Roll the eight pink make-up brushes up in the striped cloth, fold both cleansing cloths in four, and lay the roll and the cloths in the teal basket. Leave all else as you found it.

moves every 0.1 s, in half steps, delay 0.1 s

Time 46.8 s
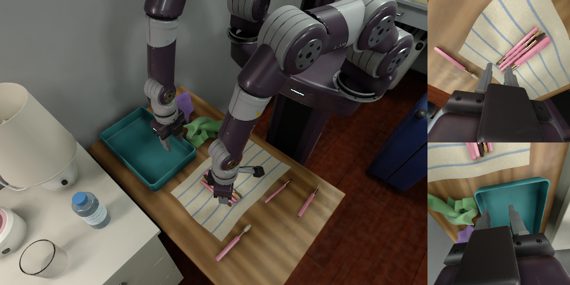C553 R463669376500600499432499426043e482548397 L506681332500600500509500600029e533561347

L506494465498468499500
L508494466500468500500
L510494467499466502503
L508494466499468502500
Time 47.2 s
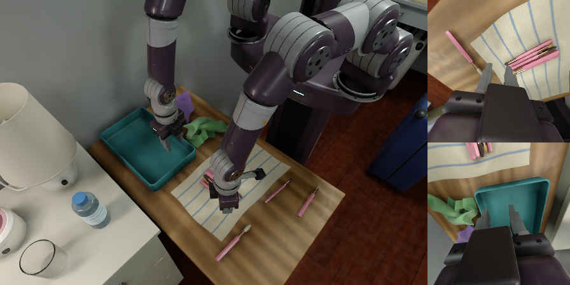C553 R463669376500600499432500426043e482548397 L507680324500600500484500599029e535561343

L506494465500468500500
L506496465498466499500
L507498463498466499500
L507508459500468500500
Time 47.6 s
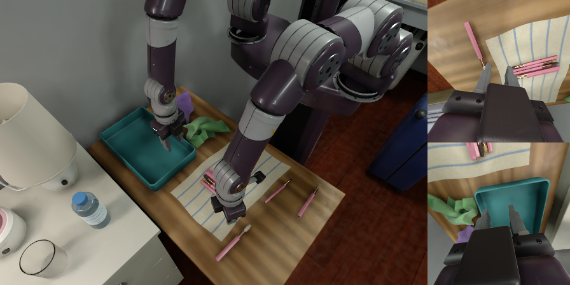C553 R464669376500600499432499426043e482547397 L508679316500600500459500591032e537562339

L508520457500468500500
L505526454500468500500
L505526454498468499500
L505522464497474501500
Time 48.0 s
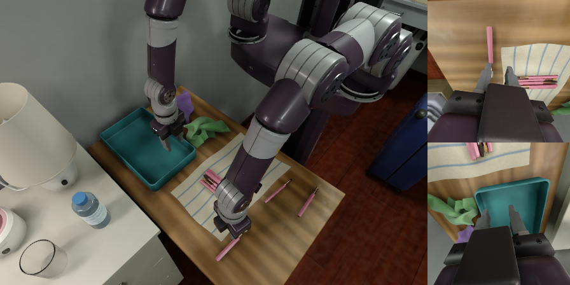C553 R464669376500600499432499426043e482547397 L510684305501600501436500577032e539570333

L503514477499484502500
L504506488499492502500
hold
hold
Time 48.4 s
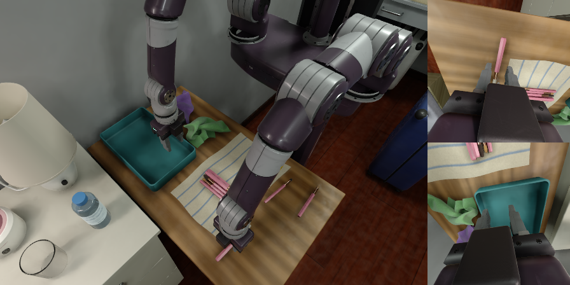C553 R464669376500600499432499426043e482547397 L510687302500600500430500571032e540573331

hold
hold
L499516502
L497536501500500500497
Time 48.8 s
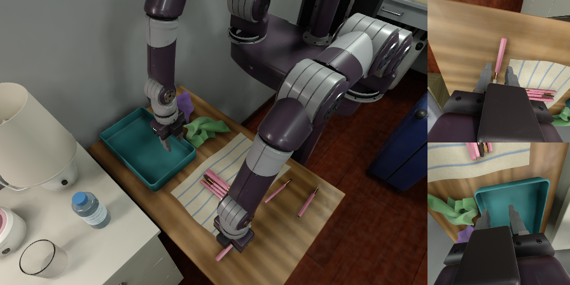C553 R464669376500600499432499426043e482547397 L510688302500600500430500572032e539574331

L496544500
L496540498498502499500
L500524500
hold
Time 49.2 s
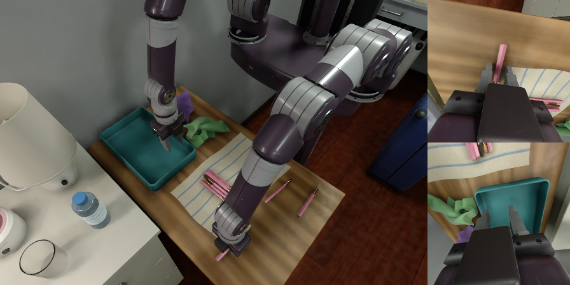C553 R464669376500600500432500426043e482547397 L509696301501600500431501572029e538582330

hold
hold
L500498500
hold
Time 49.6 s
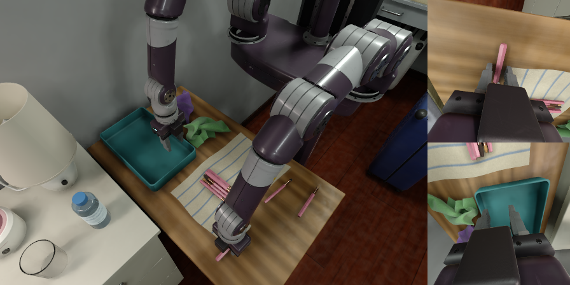C553 R464669376500600499432499426043e482547397 L509696301500600500431501572029e538582330

hold
hold
L501498503500500500497
hold
L502498501500500500497
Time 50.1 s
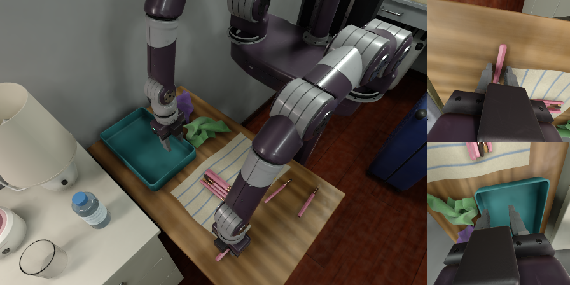C553 R464669376500600499432500426043e482547397 L509696302501600500431501572026e538582330

L502498501500500500497
L502498501500500500497
hold
L502498501500500500497
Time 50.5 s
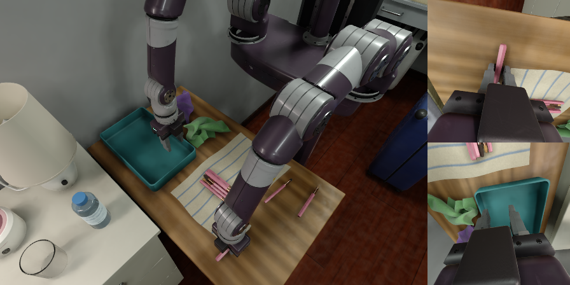C553 R464669376500600499432500426043e482547397 L509696301501600500431501572022e538582330

hold
L502498501500500500497
hold
L501498503499500502497
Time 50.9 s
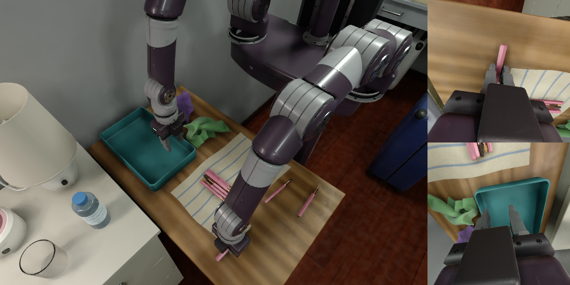C553 R464669376500600499432500426043e482547397 L509696301501600500431501572016e538582330

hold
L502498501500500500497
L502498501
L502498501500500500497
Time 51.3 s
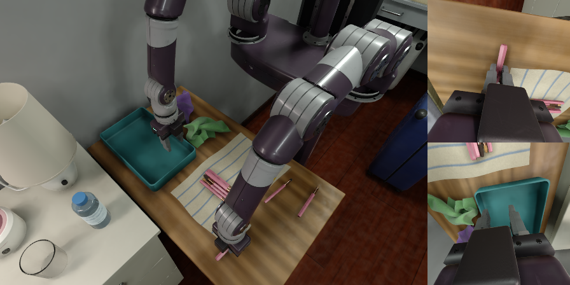C553 R464669376500600499432500426043e482547397 L509696301500600500431501572013e538582330

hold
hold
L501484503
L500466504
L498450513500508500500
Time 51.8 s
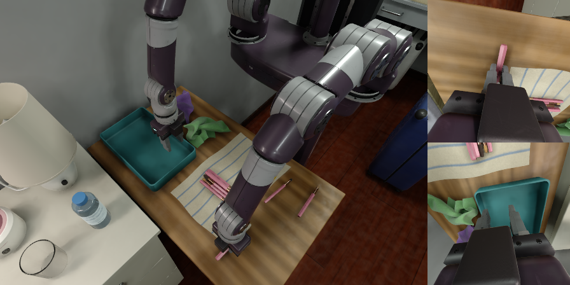C553 R464669376500600500432500426043e482547397 L509693302500600500431500572014e538579331

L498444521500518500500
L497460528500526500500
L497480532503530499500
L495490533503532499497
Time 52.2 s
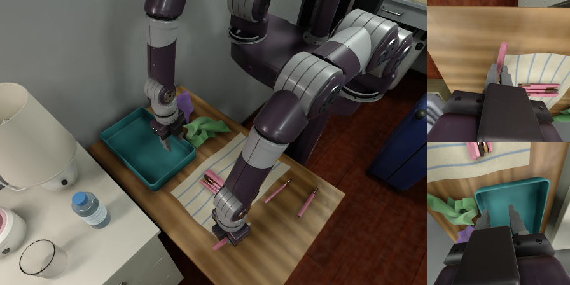C553 R464669376500600499432500426043e482548397 L508685307500600500444500583011e538570334

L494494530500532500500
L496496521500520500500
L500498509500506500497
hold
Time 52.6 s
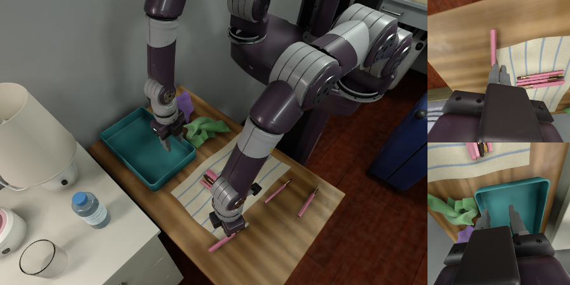C553 R464669376500600499432500426043e482547397 L507684311500600499458501591000e537569336

hold
L481508470500486500524
L463522445500474500528
L465546449502476501500
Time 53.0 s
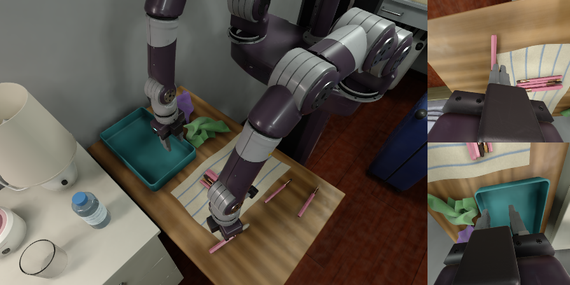C553 R464669376500600499432499426043e482547397 L503687305501600500449500586028e536575334

L477560466499486502500
L490542484499494502500
L497514496
hold
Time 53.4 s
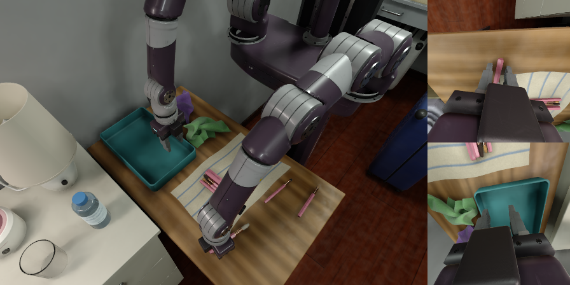C553 R464669376500600499432499426043e482547397 L500695300500600501444500583028e535587332

hold
hold
hold
L502500501
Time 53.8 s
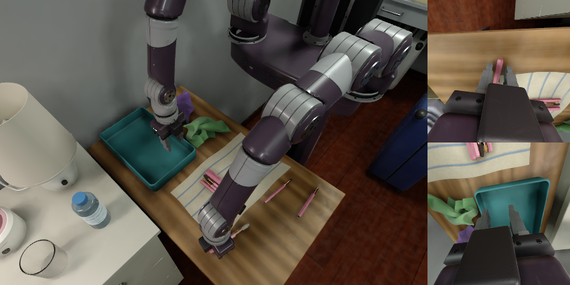C553 R464669376500600499432500426043e482547397 L499696301500600500444500583028e535587332

L502502501
L502504501
L502504501
L501502503
